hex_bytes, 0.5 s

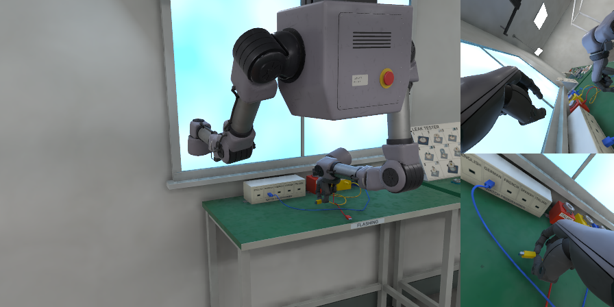R 342 531 1518, -5 100 0, -7 0 100, 0, tips 15 38 108, 21 52 110, 5 45 66, -12 42 59, -28 39 53. L 63 318 1573, 60 59 53, -66 75 -9, 9, tips 15 -29 124, 22 -63 126, 5 -43 74, -11 -40 66, -27 -38 60. Base. Camera 555, -1 21 98, 100 4 0

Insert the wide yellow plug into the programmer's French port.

82C80B79283B8057E7FFF8008008008008008008008008008008008008008008008418357F47F9828831E78800800800800800800800800800800800800800800800800800800
